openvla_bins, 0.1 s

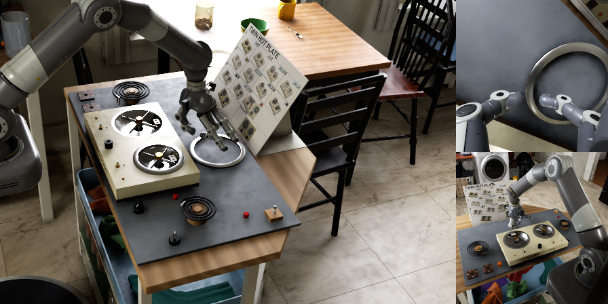R -98 -55 1997, 0 84 54, 83 31 -47, 21, tips 0 -23 158, 30 125 157, 0 21 160, -30 124 157. Base. Camera 2050, 8 -80 -59

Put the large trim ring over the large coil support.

128 128 128 128 128 128 36 128 128 128 128 128 128 128 128 128 128 128 128 128 128 128
